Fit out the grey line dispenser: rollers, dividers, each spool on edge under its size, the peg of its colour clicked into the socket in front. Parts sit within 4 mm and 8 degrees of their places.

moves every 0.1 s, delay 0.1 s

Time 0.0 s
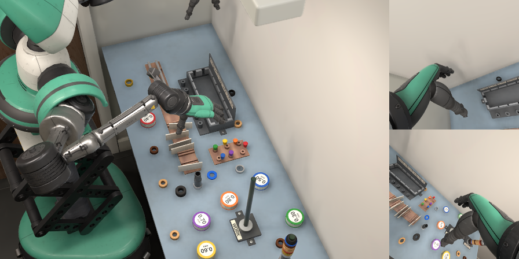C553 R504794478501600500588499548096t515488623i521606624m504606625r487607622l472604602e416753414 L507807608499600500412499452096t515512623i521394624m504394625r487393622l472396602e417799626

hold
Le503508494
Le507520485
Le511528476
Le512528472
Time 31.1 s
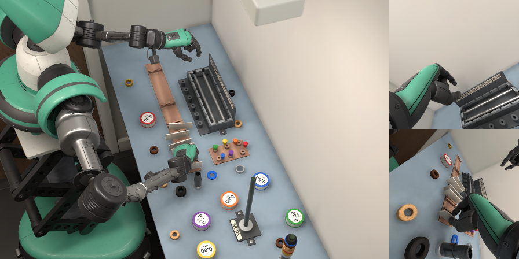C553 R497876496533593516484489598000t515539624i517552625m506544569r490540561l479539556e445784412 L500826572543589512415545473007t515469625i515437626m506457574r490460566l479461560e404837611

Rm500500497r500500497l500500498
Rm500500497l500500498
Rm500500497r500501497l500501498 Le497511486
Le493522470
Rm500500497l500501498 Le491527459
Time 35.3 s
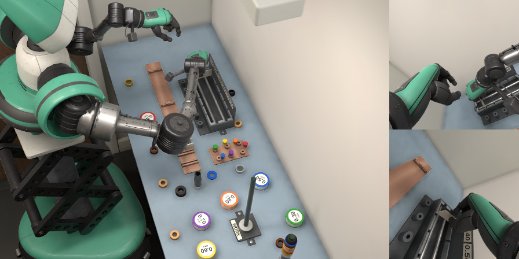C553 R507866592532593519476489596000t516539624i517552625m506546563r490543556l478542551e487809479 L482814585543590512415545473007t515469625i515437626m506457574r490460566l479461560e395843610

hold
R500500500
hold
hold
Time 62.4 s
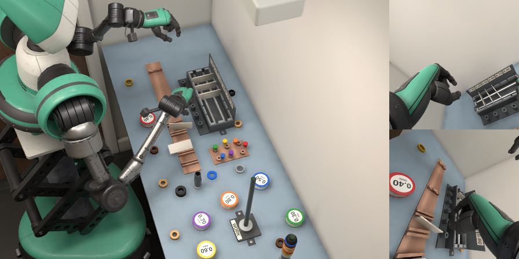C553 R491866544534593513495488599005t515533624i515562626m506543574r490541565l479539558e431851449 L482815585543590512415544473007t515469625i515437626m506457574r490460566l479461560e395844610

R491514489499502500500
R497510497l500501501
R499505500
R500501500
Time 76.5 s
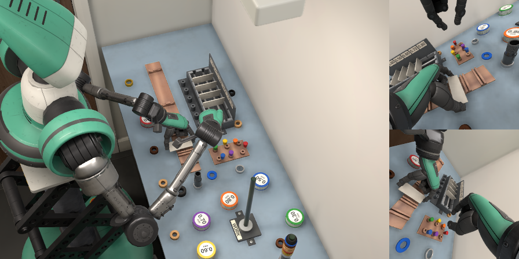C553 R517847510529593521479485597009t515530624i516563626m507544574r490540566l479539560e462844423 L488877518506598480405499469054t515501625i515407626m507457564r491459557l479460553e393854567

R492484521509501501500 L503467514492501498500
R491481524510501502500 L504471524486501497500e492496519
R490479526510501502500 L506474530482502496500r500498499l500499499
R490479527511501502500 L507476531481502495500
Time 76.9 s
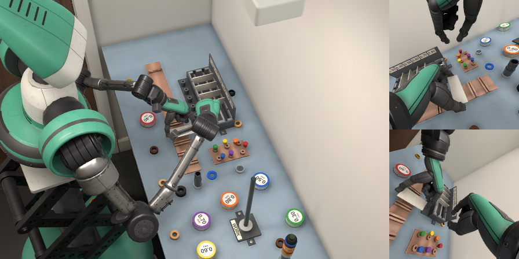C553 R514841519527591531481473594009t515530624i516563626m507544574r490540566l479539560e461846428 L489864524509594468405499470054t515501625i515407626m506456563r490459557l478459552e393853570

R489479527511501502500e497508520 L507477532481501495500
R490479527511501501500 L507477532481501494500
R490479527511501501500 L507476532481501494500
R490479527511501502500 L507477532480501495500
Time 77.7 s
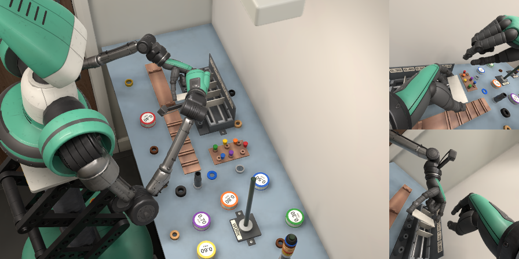C553 R504823543524578558486444581009t515530624i516563626m507544574r490540566l479539560e459851445 L496843549519560422403498474054t515501625i515407626m506456563r490457556l478458551e385849582

R489480527511501502500 L507478530480502494500
R490480526510501501500e501499512 L507478530480501494500
R491483525510501501500e502498509 L507478530481501495500
R493488523509501501500e504498505 L507478528481501495500
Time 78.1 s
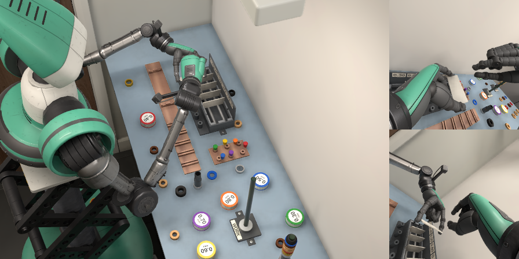C553 R500815554523570568489432573009t515530624i516563626m507544574r490540566l479539560e459851451 L498833562522535409403499477054t515501625i515407626m506456563r490457556l478458551e388848582

R497496521506501501500e505498503 L507481525483501496500
R500503517503501501500e505498502 L506484522485501496500
R502505512502500500500 L505487516489501497500
R501505508 L503492510493501498500
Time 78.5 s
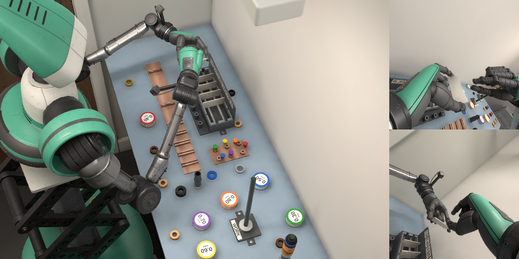C553 R500815562523566572490428569009t515530624i516563626m507544574r490540566l479539560e461850452 L501825570521514403402500478054t515501625i515407626m507456563r490457556l478458551e393848582

R501503504 L501494505496500499500
L500498502
hold
L500500500
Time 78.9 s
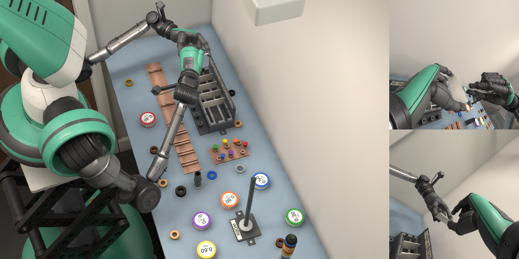C553 R500815563523565572490428568009t515530624i516563626m507544574r490540566l479539560e461851453 L501824572522510403402500478054t515501625i515407626m506456563r490457556l478458551e394848581

R500500500
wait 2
R500502503501500500500
R501505506
R502509509501499500500e504498498
R503509511e510495495
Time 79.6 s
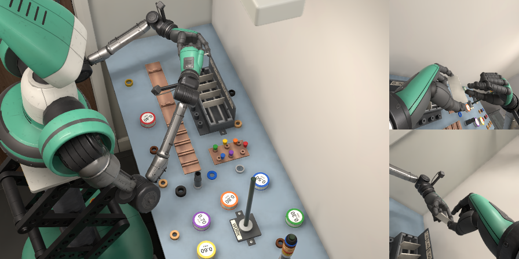C553 R500817565523565573490427568009t515530624i516563626m507544574r490540566l479539560e461850453 L501824572522510403402500478054t515501625i515407626m506456563r490457556l478458551e394848581

R504509510e508495496
R502507508
R501504504
hold
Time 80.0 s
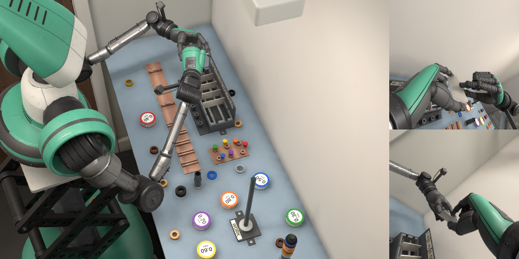C553 R501820568522564573489427567009t515530624i516563626m507544574r490540566l479539560e463849452 L501824572522510403402500478054t515501625i515407626m506456563r490457556l478458551e394847581

hold
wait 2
Rt500504500i500496500
Rt500506500i500494500
Ri500494500
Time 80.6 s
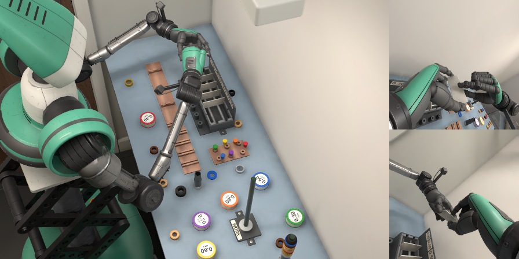C553 R502821568522564573489427567006t515532624i516562626m507544574r490540566l479539560e463849453 L501824572522510403402500478054t515501625i515407626m506456563r490457556l478458551e394847581

Rt500505500i501493500
Rt500505500i501493500
Rt500505500i501493499 Lt502486501m500499500
Rt500505500
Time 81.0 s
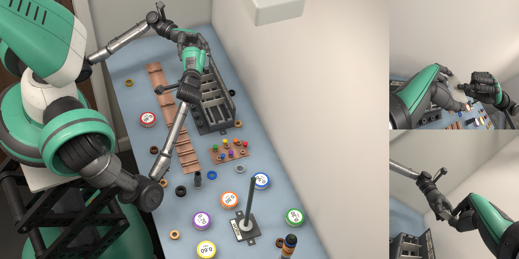C553 R502821568522564573489427567000t515538625i516554626m507544574r490540566l479539560e463849453 L501824572522510403402500478054t515501625i515407626m506456563r490457556l478458551e394847581

Rt500502499
Rt501506497i501492497m500500499r500500499l500500499
Rt501510496i502487496m500500497r500500497l500500497
Rt501512496i502487495l501500497
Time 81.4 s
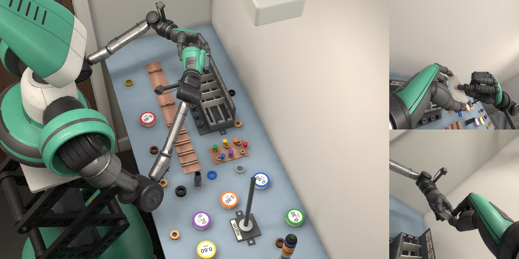C553 R502820568522564573489427567000t515539624i516553626m507544573r490540566l479539559e463849453 L501824572522510403402500478055t516501625i515407626m506455563r490457556l478458551e394847581

Rm500500497r500500497
Rm500500497r500500497l501501497 L500500500t500493501i500507501
R500501500m500500497 Lt501500500i500501500
Rm500500497r500500497 L500501500t500501500i500499500
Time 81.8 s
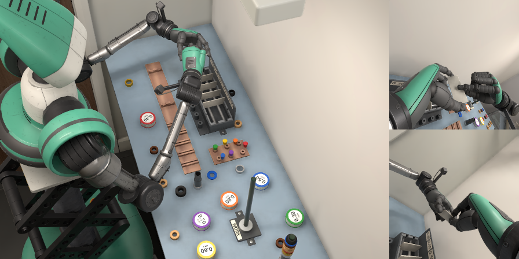C553 R502821568522564573489427567000t515539624i516552626m507544569r490540562l479540555e463849453 L501824572522510403402500478056t516501625i515407626m506455563r490457556l478458551e394847581

Rm500500497r500501497l500500498 Lt500501500i500498500
L500499500t500502500i500498500
R499498500m500500497r500501497l500500498 Lt500502500i500498500
R499498496499500500500 Lt500506499i500493499m500501504r500501504l501502502
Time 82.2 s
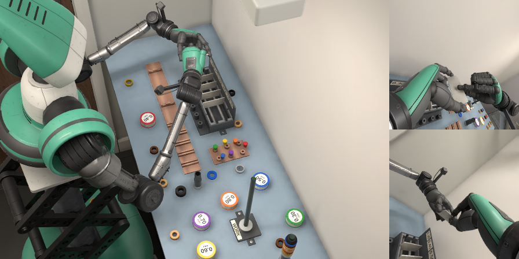C553 R502821569522564573489427567000t515539624i516552626m507544566r490541559l479540553e463849452 L501824572522510403402500478059t516504625i515404626m506455563r490457556l478458551e394847581

R500498490497500499500 L499501501t499505499m500502507l501502503
R504507486493499498500t502511496m500501498r500501499l500501499 L499502503i500495499m500502507r500502507l501502506
R510521486487498497500 L499504504t499502500m500501507l500501505
R516535487483498496500 L499505505m500500505r500500503l500501503
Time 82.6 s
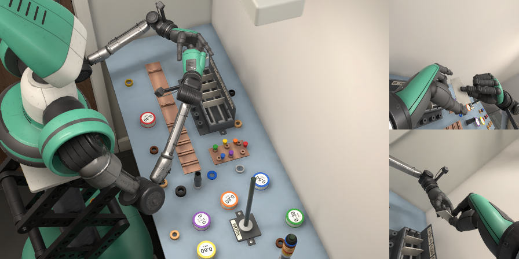C553 R503824564523570567486434574000t515539624i516552626m507545563r490541557l478541552e465848449 L501825573522510403402500478067t515509624i515397625m506457570r490459563l479461556e394847581

R518541488481498495500r499501499l500501499 L499506505r500500502l500500502
R519543488480498495500 L498506506r500500502l500500502
R519543488480498495500 L498505506
R519543487480498495500 L497504506
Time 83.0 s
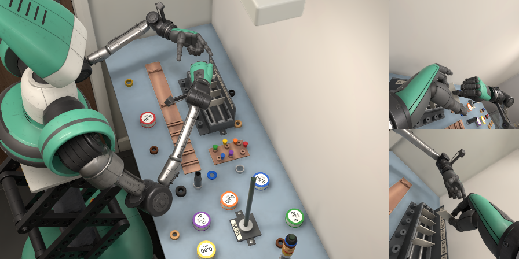C553 R511842558527584547480457588000t515539624i516552626m507545563r490542556l478542551e471843446 L500827575522510403402500478068t515510624i515397625m506457574r490459565l478461559e393847582

R518543488480498495500 L496502505r500501501
R517541489481498495500 L495499504
R515538490483498496500 L495497502
R511532492488499497500 L496495500
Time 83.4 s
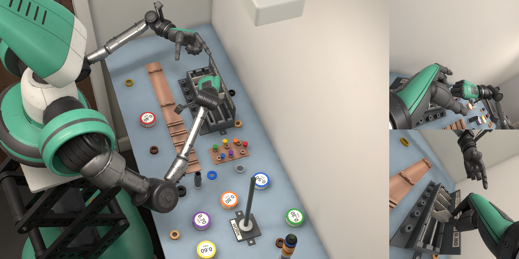C553 R518857553531591527476480595000t515539624i516552626m507545563r490542556l478542551e475841446 L499827577522510403402500478068t515510624i515397625m506457574r490460566l478461559e392847582

R507524496493499498500 L497496499
R504515499 L498496499m500500501
R502507500 L498497500
R500502500
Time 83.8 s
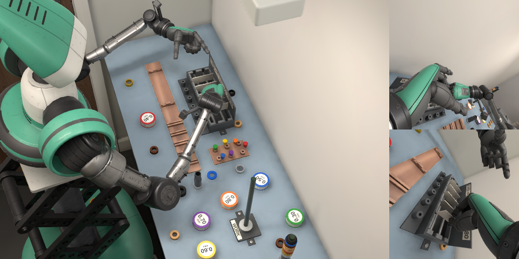C553 R521866552533592519475489596000t515539624i516552626m507545563r490542556l478542551e476840447 L498826577522510403402500478068t515510624i515397625m506457574r490460566l478461559e392848582

L499499500
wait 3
R501500501499500500500
R501501502498500501500
R501502502
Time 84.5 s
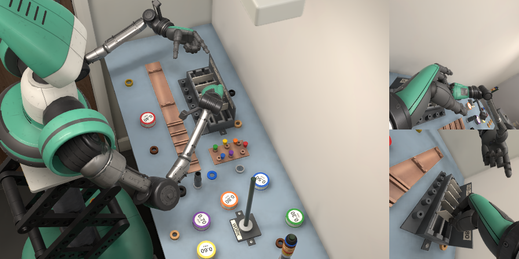C553 R521867552533592519475490596000t515539624i516552626m507545563r490542556l478542551e476840448 L498826577522510403402500478068t515510624i515397625m506457575r490460566l478461559e391847582

R500504501
R500507500
R500509500
R500508500
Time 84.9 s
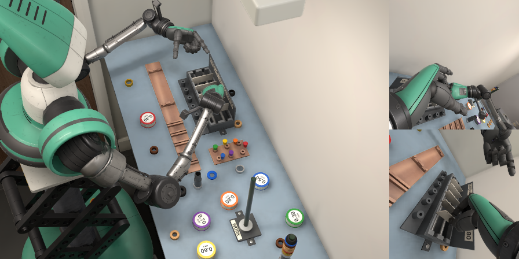C553 R521869552533593518475491596000t515539624i516552626m507545563r490542556l478542551e475840448 L498826577522510403402500478068t515510624i515397625m506457575r490460566l478461559e391847582

R500507500
hold
hold
hold
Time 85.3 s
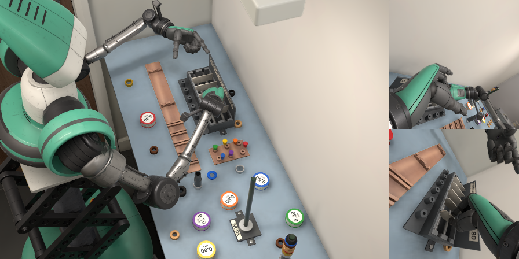C553 R521871552533593518475491596000t515539624i517552626m507545563r490542556l478542551e475840448 L498826577522510403402500478068t515510624i515397625m506457575r490460566l478461559e391847582

Li501499500
Lt500501500i503499500m499499511
Lt500502500i506498500m498489532
Lt500502499i507498500m499461547
Li506498500m501441539
Lm502455520
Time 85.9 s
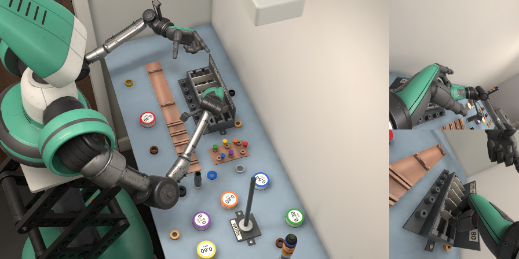C553 R521871552533593518475491596000t515539624i517552626m507545563r490542556l478542551e475840448 L498826577522510403402500478075t515511623i520395624m505447606r490460566l478461559e391847582

Lt500501500m501473502
Lm500488499
hold
hold
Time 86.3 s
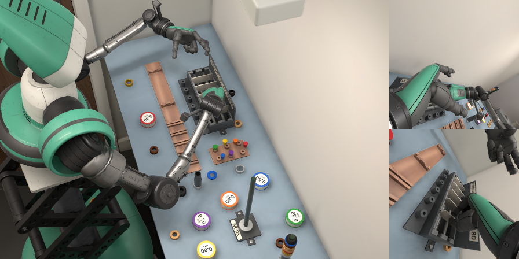C553 R521871552533593518475491596000t515539624i517552626m507545563r490542556l478542551e475840448 L498826577522510403402500478096t515513623i523396625m506398625r490460566l478461559e391847582

R500501500t501507498i501493498 L498502497503499501500t500491502i500505501m500507500
Rt500501500i500499500 L495506493506499503500t500488502i500510501m500512500
Rt500499500i500501500 L491510488511497505500t500488501i500511500m500512500
Rt500498500i500501500 L489513485514496506500t500496500m500505500
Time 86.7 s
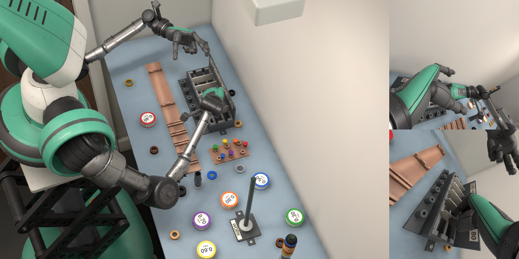C553 R521871552533593518475490596000t515538625i516553626m507545563r490542556l478542551e475840448 L496828575522516404403498477085t515503625i523404627m506403625r490460566l478461559e388848583

Rt500498500i499503500 L487515483516496507500t500498500i500500499m500504500
R500499500t501498500i499507501 L487516482517496508500i500499500m500501500
R498493500t501495500i498515501m500499503r500499502l500499502 L487517481518496508500t500494501i500502501m500504500r500500499l501500499
R497486498t501494499i498517500m500499506r500499503l500499503 L487517481517496508500t500498500i500502500m500501500r500499500l501500500
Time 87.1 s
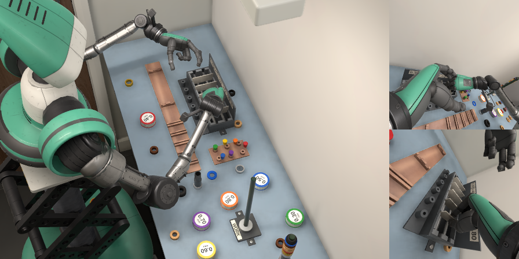C553 R521871552533593518475491596000t515535625i516552626m507545563r490542556l478542551e475840448 L492834569525537410404495471078t515500625i523407625m506407625r490460566l478461559e381848585

R496479494t500497500i499509500r500499507l501498506e500500495 L487517480517496508500t500497500m500502500
R495477487t499500500i500500499r500499506l500499504 L486516480518495508500t500493500i500504500m500504500r500499498l500500498
R493480476m500498504 L487517480518495508500t500502499i501500500m501500500r500500501l500500501
R492484466t500501500i501496499m500499504r500500502l500500502 L487517480517496508500t500500499i500501500m500501500r500501500l500500501
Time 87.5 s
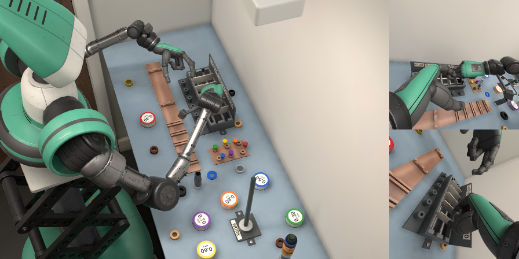C553 R519864550533593518475490596009t515531624i515566626m507544568r490541562l478540556e475840446 L487842562525560424407492464071t515496625i523409626m506410625r490459565l479461559e375847587

R492487460m500499504r500500502 L487517480517496508500t500504500i500498500m500498500r500501501
R492487458500500500500r500500502 L487517480518496508500t500502500
R492487458m499501502r500500502l501500501 L487517480518495508500
R491487458l501500501 L487517480518495508500
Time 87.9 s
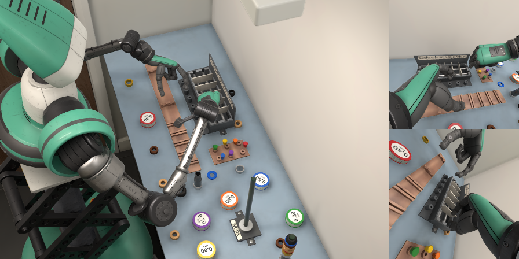C553 R516858535533593518475490596005t515532624i516562626m507543573r490540565l478540558e473839432 L482850554521579442411491456073t515497625i524409626m506410625r490460566l479461560e374847587

R491487459 L487518481517496508500
R492487458 L486518482517496508500
R493487458l500499501 L484518484518496508500
R492488458 L482518486518495508500
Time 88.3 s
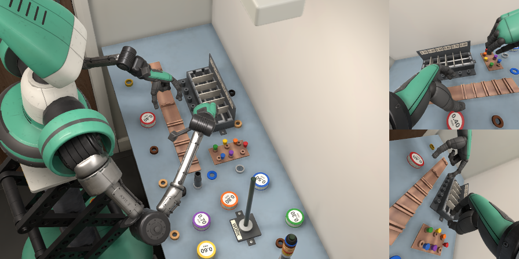C553 R513853518533592518475490596006t515532624i516562626m506543574r490540566l479540559e470835416 L476858548514592464415493448074t515498625i524409626m506409625r490460566l479461560e377848585

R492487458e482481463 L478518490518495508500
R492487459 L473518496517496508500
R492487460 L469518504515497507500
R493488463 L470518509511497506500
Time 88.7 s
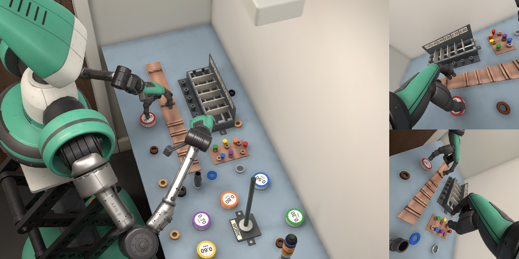C553 R510848501533592518475490596006t515532624i516562626m506544574r490540566l478539560e463827401 L467865544506599488419498442074t515498625i524409626m506409625r490460566l479461560e380850582

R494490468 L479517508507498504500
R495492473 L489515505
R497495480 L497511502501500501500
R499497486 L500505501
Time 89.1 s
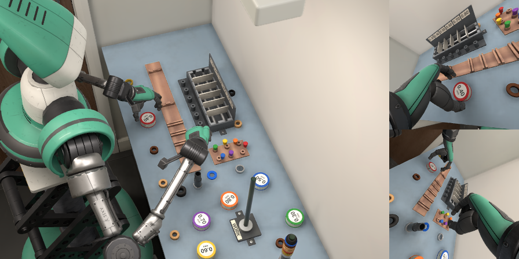C553 R507843488533592518474490596006t515532624i516562626m506544574r490540566l478539560e453823392 L458872547500600499421500439074t515498625i524409626m506409625r490460566l479461560e374849584

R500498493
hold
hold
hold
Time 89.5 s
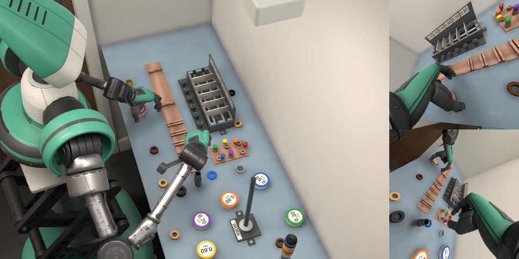C553 R507842485533593518475490596006t515532624i516562626m506544574r490540566l478539560e450824391 L458873548500600500421500439074t515498625i524409626m506409625r490460566l479461560e373849584

hold
L496499504500496500500
L492498508500492500500
L487497514500487500500
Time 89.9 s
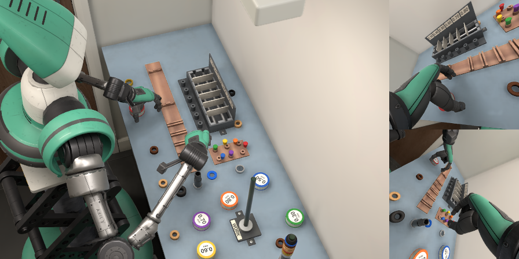C553 R507843485533593518475490596006t515532624i516562626m506544574r490540566l478539560e451824391 L457873548500600500422500438074t515498625i524409626m506409625r490460566l479461560e373849584

L484497518501484500500
L483496519501482500500
L485497517500484500500e492499500
L489500513500488501500e494499501
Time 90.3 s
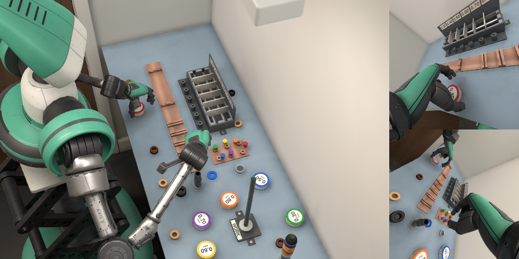C553 R507842485533593518475490596006t515532624i516562626m506544574r490540566l478539560e451824391 L451872555500600500436500423074t515498625i524409626m506409625r490460566l479461560e369849583

L492503509500492501500e496499501
L496503505
L499502502
hold
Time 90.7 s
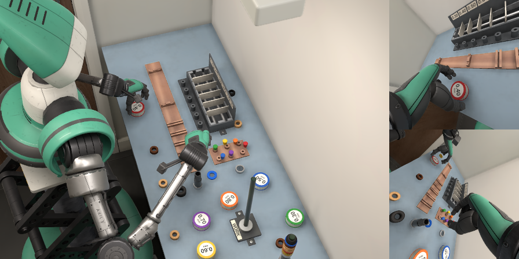C553 R507843485533593518475490596006t515532624i516562626m506544574r490540566l478539560e451824391 L448873559500600500446500416074t515498625i524409626m506409625r490460566l479461560e367849583

hold
hold
L499502502500499500500
L497504504
L497506505
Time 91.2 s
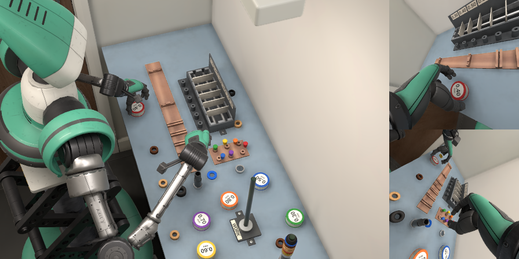C553 R507842485533593518475490596006t515532624i516562626m506544574r490540566l478539560e451824391 L448873559499600500447500415074t515498625i524409626m506409625r490460566l479461560e366849584

L497506504
L498510503
L499514502
L500516500
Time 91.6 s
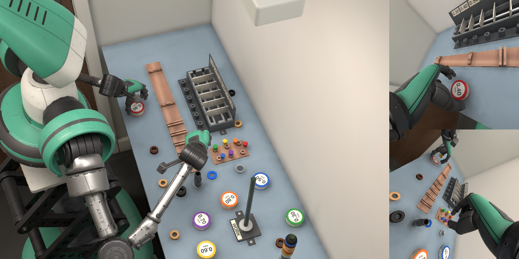C553 R507842485533593518475490596006t515532624i516562626m506544574r490540566l478539560e451824391 L447876560500600500447499415074t515498625i524409626m506409625r490460566l479461560e364848584

L500513500
L500507500
hold
hold
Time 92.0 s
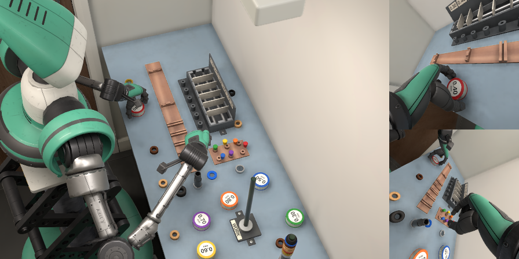C553 R507842485533593518475490596006t515532624i516562626m506544574r490540566l478539560e451824391 L447881561499600500447499415074t515498625i524409626m506409625r490460566l479461560e362848584

hold
Lt500496500i500503500m500505500
hold
Lt500496500m500505500
Lt500496500i500503500m500505500
Lt500496500m500505500
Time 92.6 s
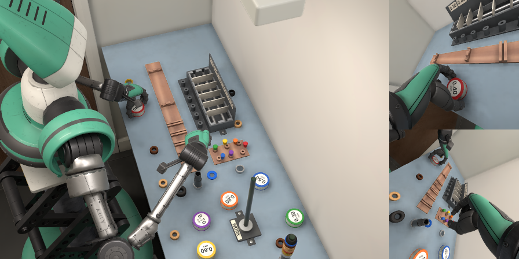C553 R507842485533593518475490596006t515532624i516562626m506544574r490540566l478539560e451824391 L447881561499600500447499415066t515494625i523412626m506414625r490460566l479461560e362848584

Lt500496500i500503500m500505500
Lt500496500i500503500m500505500
Lt500496500i500503500m500505500
Lt500496500i500503500m500505500
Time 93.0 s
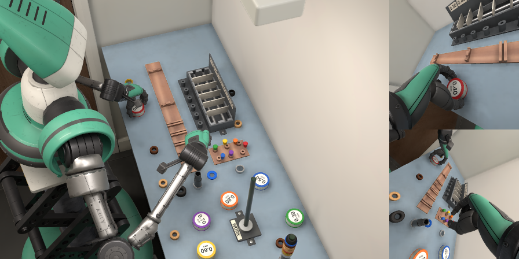C553 R507842485533593518475490596006t515532624i516562626m506544574r490540566l478539560e451824391 L447881561500600500447499415057t515490625i523415626m506420626r490460566l479461560e362848584

Lt500501500i500504500m501500500
Lm500499500
Li500504500
Li500505500
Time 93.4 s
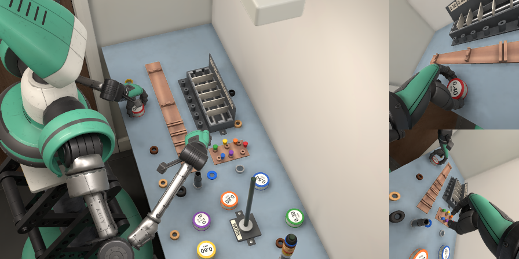C553 R507842485533593518475490596006t515532624i516562626m506544574r490540566l478539560e451824391 L447881561500600500447500415056t515491625i523420626m506420626r490460566l479461560e362848584

Li500505500
Lt500499500i500501500m500501500
Lt500492500i500502499m500504499l500500499
Lt500486499i500504499m500506498r500500497l500500497
Lt501484499i499507499m500507498l501500497
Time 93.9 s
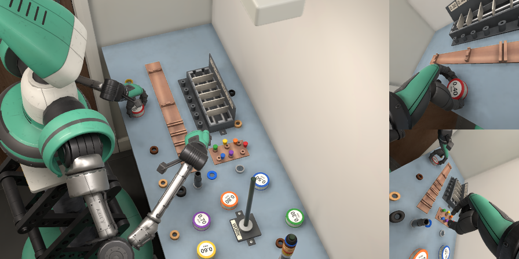C553 R507842485533593518475490596006t515532624i516562626m506544574r490540566l478539560e451824391 L447881561499600500447499415053t515490625i524422625m506421625r490460565l479461559e362848584

Lr500500497
Lt501485499i499509499m500508499r500500497l501499497
Lt501485498
Lr500500497
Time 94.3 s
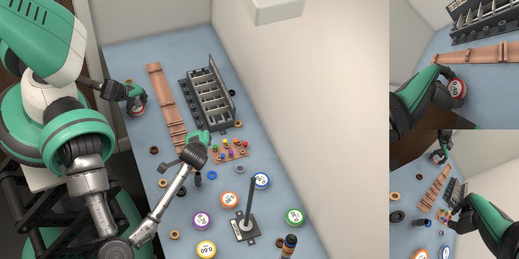C553 R507842485533593518475490596006t515532624i516562626m506544574r490540566l478539560e451824391 L447881561499600500447499415052t515489625i523422625m506422625r491460562l479460555e362848584

Lr500500497l500500498
R499499501t500497500i499502500 L500498500
R499498508501501500500t500492500i499508500 L500489500
R500496517503502501500t500490500i499510500 L501479499r499499498l500499498
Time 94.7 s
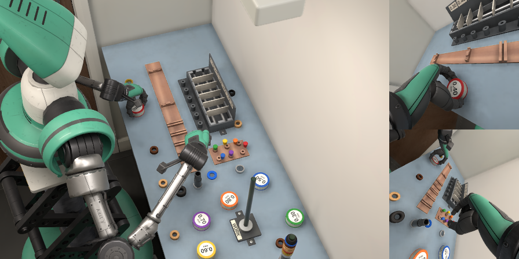C553 R507842485533593518475490596007t515531624i516563626m506544574r490540566l478539560e451824391 L447881561499600500447499415052t515489624i524422625m506422625r491460559l479460553e362848584

R500494527505502501500t500492500 L507470497499502499500
R500492535507502502500 L516467494497504498500e524503499
R499490543508503502500 L532470492494508497500
R500489547509504502500e524512524 L544476492491512495500r500498499l500499499
